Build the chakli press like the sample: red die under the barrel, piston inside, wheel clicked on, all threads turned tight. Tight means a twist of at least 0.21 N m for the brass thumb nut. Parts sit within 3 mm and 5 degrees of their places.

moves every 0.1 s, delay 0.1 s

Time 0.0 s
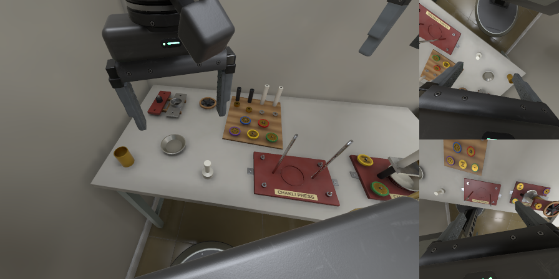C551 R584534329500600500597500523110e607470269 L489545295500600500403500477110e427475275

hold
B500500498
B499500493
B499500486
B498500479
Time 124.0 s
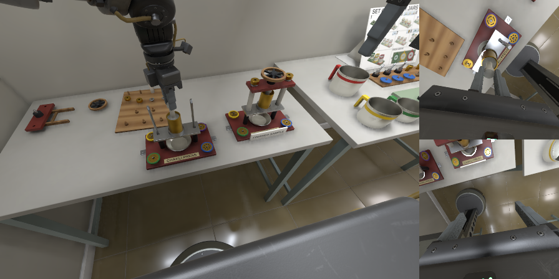C551 R584535329500600500597500523110e607471269 L470585350500600499555500416022e432501300

L500514499
L500506500
L500501500
hold
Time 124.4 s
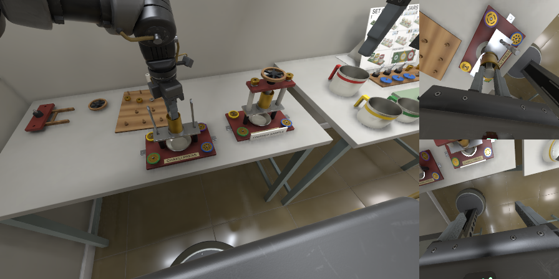C551 R584535329500600500597500523110e607471269 L470592349500600500555500416022e431505302

hold
L500500500501500500513
hold
hold
hold
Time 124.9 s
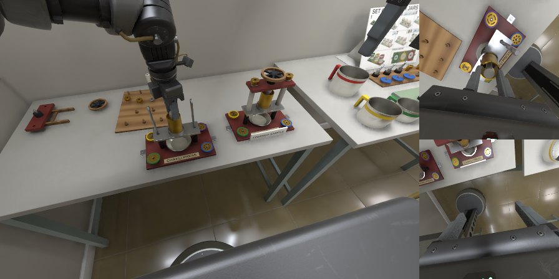C551 R584535329500600500597500523110e607471269 L470592350500600500555501416035e431505302

L500496500
L500488500
L495479504501500498500
L488473511503502495500
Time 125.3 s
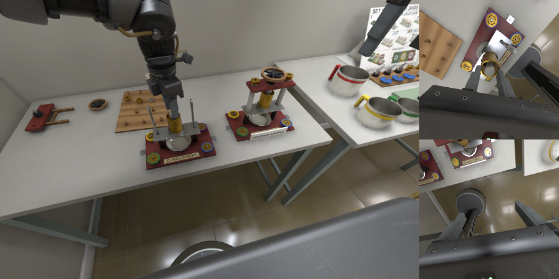C551 R584535329500600500597500523110e607471269 L470589350500600501555501416035e431503301

L479476520505503492500
L471488528506504489500
L466500533507505487503
L464507535508505486500
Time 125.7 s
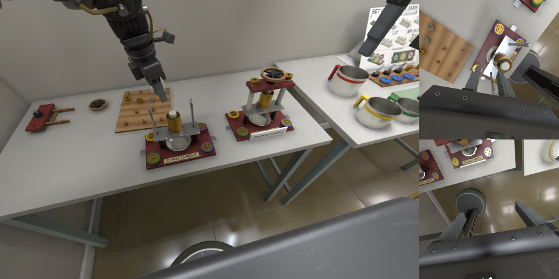C551 R584535329500600500597500523110e607471269 L460581360513599508551500414035e421501299

L466512535508505486500
L469516532508505486500
L471521529507505487500
L475527524506504489500
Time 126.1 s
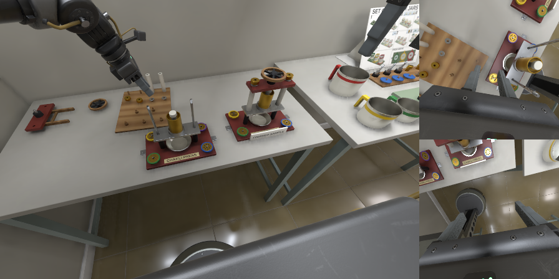C551 R584535329500600500597500523110e607471269 L448586373532593515544500410038e404511300

L483527517505503491500
L491522509503502494500
L498513503502501497500
hold
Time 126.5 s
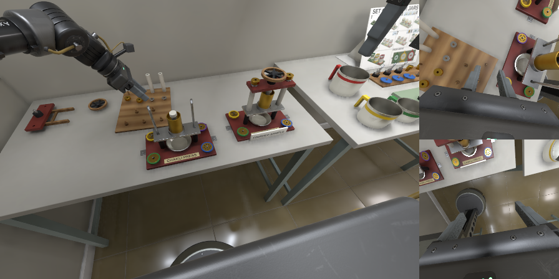C551 R584535329500600500597500523110e607471269 L440596380545587519540500408038e397524302

hold
hold
hold
B503500500
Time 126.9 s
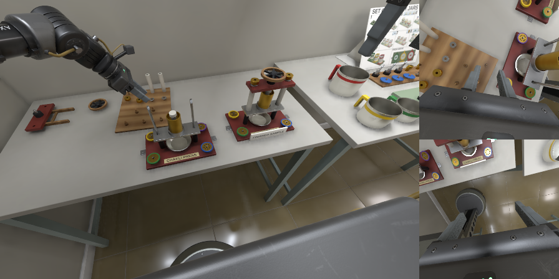C551 R584535329500600500597500523110e607471269 L440598380546587520539500408038e396525302

L500500500 B512500500
B526500500
B539500500
B549500500
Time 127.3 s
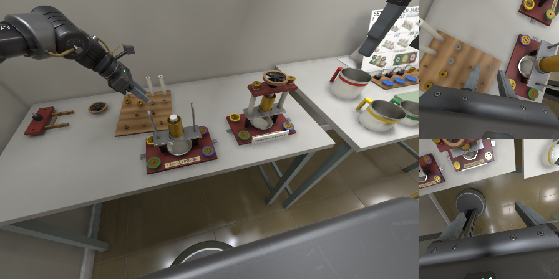C551 R584534329500600501597500523110e607471269 L440597381546586521540501408038e396525302

B556500500
B561500500
B562500500
B561500500
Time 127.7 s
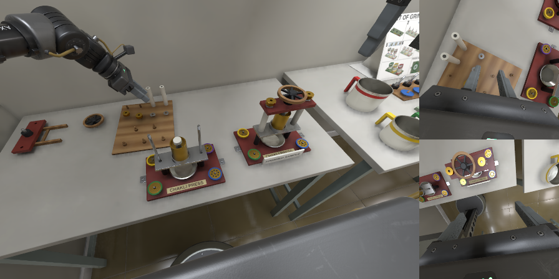C551 R584535329500600500597500523110e607471269 L440598380546587520539500408038e396525302

B555500500
B547500500
B536500500
B523500500
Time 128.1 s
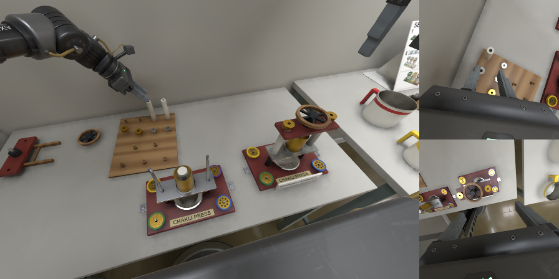C551 R584535329500600499597500523110e608470266 L440598380546587519539500408038e397525299

B511500500
hold
hold
hold
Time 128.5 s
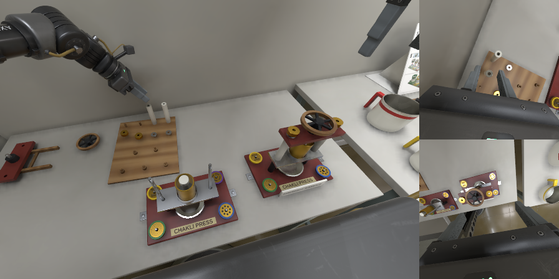C551 R584535329500600500597500523110e607471269 L440598380546587520539500408038e396525302

hold
hold
hold
hold
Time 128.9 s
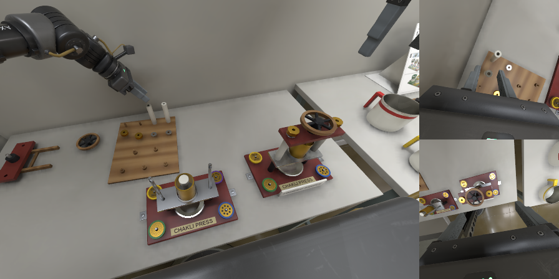C551 R584535329500600500597500523110e607471269 L440598380546587520539500408038e396525302

L500499498497500507500
L500499498494500514500
L502499499493500517500
L502501498493500515500
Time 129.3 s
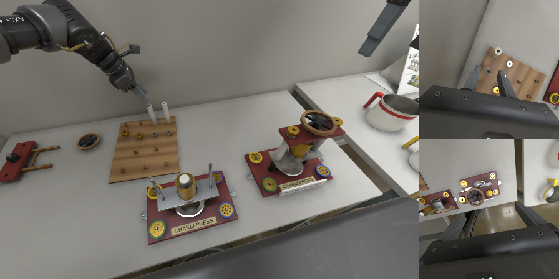C551 R584534329500600500597500523110e607471269 L440598380535593515539500408038e403522304

L500500499496500509500
hold
hold
hold
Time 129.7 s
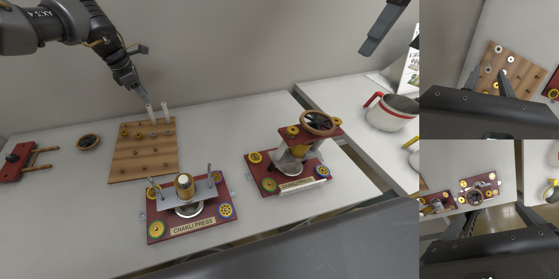C551 R584535329500600500597500523110e607471269 L440598380524597510539500408038e414520307

L501511499
L501522498
L500530499e496521506
L499530500500500500500e497523506
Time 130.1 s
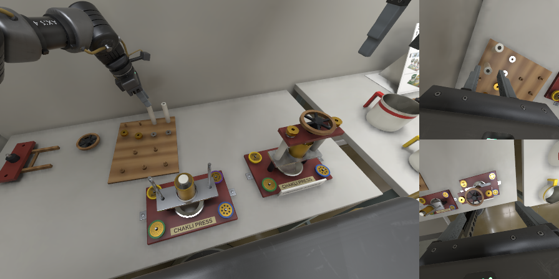C551 R584535329500600500597500523110e606471269 L440604379524597510539500408038e413522307

L499525499
L500514500
L501506500
hold
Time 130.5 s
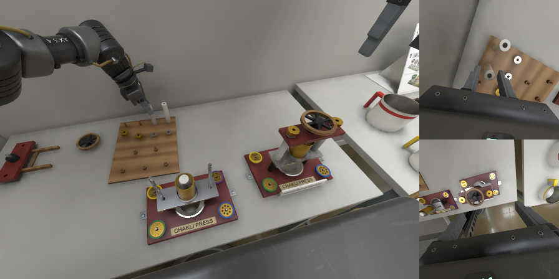C551 R584534329500600500597500523110e607471269 L440613379524597510539500408038e412529309

hold
L499499500500500500473
hold
hold
hold
